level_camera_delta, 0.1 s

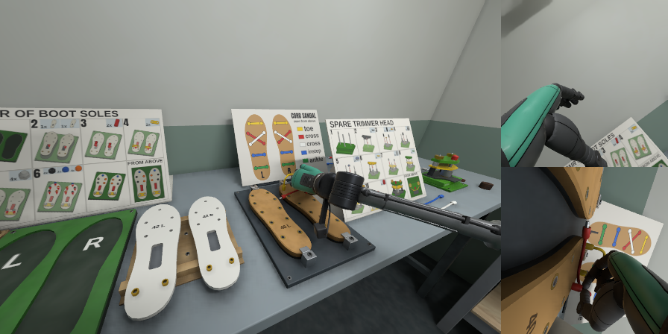R 202 273 485, 48 49 73, -82 -4 57, 0, tips 16 38 107, 19 53 108, 7 44 64, -10 42 58, -22 41 52. L -278 -129 202, -11 66 75, 9 76 -65, 96, tips 15 12 123, 21 -106 124, 4 -106 125, -13 -107 122, -28 -104 102. Base. Head -8 6. Camera 324, 2 40 92, 100 -4 0

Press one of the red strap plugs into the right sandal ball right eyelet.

R500500499500500500505t502493501i499509499m500499506r500498508l501498507 L500500499500500500500 B500500500 E500500
